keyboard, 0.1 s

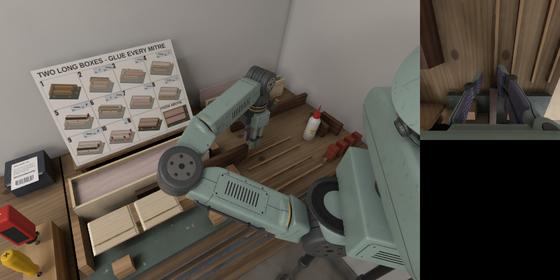R 142 611 598, 0 100 0, 50 0 -87, 30. Base. Camera 693, -1 71 70, 100 1 0

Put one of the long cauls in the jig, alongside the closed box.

> a16 r1 s8
